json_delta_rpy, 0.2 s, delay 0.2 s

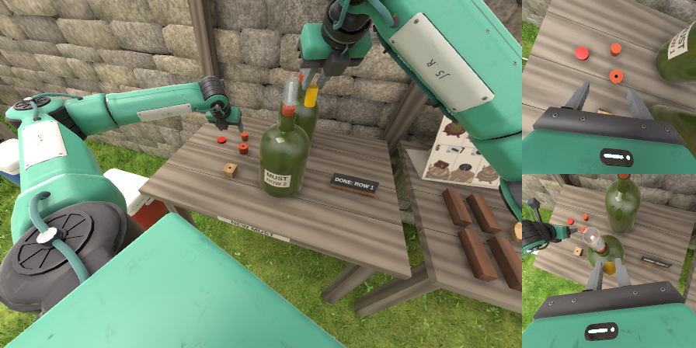R 545 211 412, 39 38 -84, 69 -73 -1, 24. L 573 520 162, 45 22 -86, 43 -90 0, 72. Camera 120 50 579, 56 40 -72, 58 -81 0

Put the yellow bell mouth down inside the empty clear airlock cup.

{"right": {"position": {"x": 9.5, "y": 19.7, "z": 15.3}, "rotation": {"roll": 0.0, "pitch": -0.1, "yaw": 0.8}, "grip": 0.00}, "left": {"position": {"x": 12.3, "y": 34.1, "z": -29.1}, "rotation": {"roll": -0.2, "pitch": 0.3, "yaw": 2.6}}}
